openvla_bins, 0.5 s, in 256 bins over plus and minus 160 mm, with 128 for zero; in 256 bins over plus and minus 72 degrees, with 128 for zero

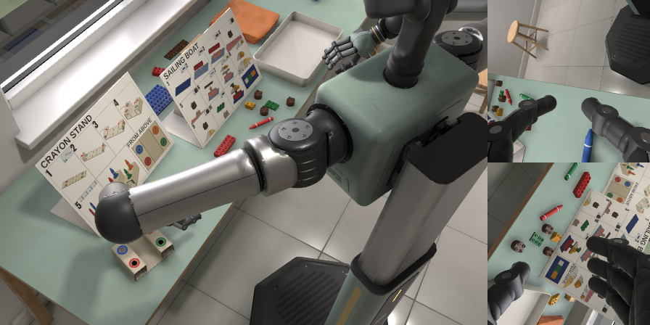R 290 -318 1606, -77 49 41, -57 -25 -78, 56, tips 0 -48 145, 23 26 146, 0 26 147, -23 27 147. L -129 132 1407, 73 6 69, -25 95 19, 24, tips 0 22 145, 23 -101 131, 0 -20 147, -23 -103 129. Base. Camera 1336, 3 -61 -79

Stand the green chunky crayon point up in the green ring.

128 128 128 128 128 128 113 128 128 128 128 128 128 128 128 128 128 128 128 172 88 170 155 121 184 48 128 128 128 128 128 128 128 128 128 128 128 128 128 128 128
